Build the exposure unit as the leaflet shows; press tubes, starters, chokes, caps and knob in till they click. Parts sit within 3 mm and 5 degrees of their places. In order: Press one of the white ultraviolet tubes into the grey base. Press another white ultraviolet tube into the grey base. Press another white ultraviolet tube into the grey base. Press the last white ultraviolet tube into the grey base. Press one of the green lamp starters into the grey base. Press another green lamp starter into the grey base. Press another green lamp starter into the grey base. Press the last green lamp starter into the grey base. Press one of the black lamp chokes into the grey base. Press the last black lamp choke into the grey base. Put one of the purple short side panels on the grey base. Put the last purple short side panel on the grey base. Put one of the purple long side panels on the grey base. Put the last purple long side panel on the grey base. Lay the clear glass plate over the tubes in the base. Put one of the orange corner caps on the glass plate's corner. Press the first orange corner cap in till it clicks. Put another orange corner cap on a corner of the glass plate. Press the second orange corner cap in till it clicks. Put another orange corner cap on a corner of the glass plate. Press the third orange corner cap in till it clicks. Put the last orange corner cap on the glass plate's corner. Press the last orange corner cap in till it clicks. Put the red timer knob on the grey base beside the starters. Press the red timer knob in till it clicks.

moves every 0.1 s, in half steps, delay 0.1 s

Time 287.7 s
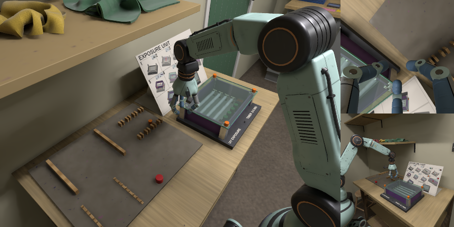C541 R514638417498600502407498537036t500474647i523513647m477513646e560539349

R411522530501462502500
R415526529501462502500
R421532527504462502500
R430536525504464502500
R440542521503464500500
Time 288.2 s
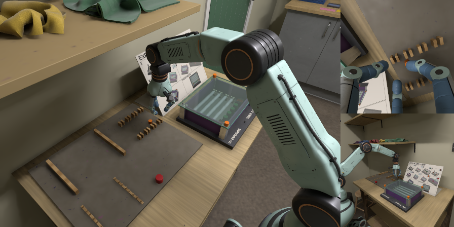C541 R491645425497600503400497502036t500474647i523513647m477513646e546553360

R451544520501466502500
R465540514501470502500
R478532511504474502500
R489520506504480502500
R496510501501488502500
